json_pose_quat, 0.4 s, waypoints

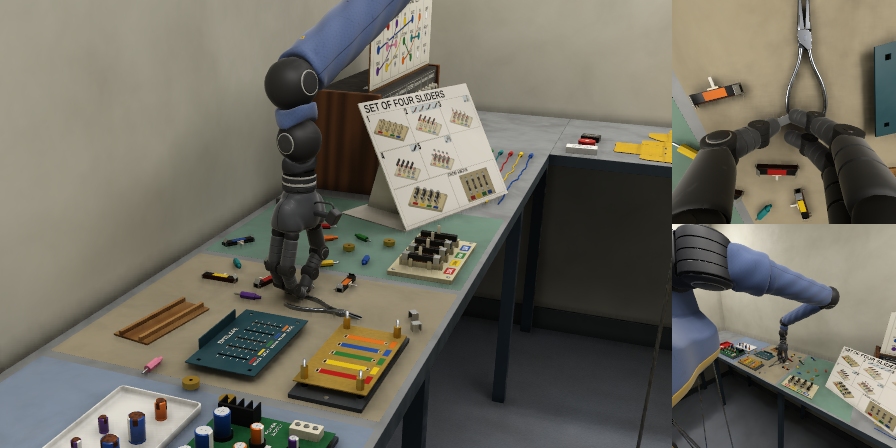R 699 -404 873, -1 0 -100, 76 65 0, 6, tips 0 -16 176, 15 15 178, -15 11 177. Base. Camera 902 998 1465, -18 -93 -32, -98 18 2
{"arm": {"position": [0.699, -0.404, 0.873], "rotation": [0.004, -0.417, -0.909, 0.000], "gripper": 0.006, "thumb": [0.000, -0.016, 0.176], "index": [0.015, 0.015, 0.178], "middle": [-0.015, 0.011, 0.177]}, "base": [0.000, 0.000, 0.000]}

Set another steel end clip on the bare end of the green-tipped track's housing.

{"arm": {"position": [0.699, -0.404, 0.875], "gripper": 0.000, "thumb": [0.000, -0.010, 0.174], "index": [0.015, 0.008, 0.176], "middle": [-0.015, 0.009, 0.176]}}
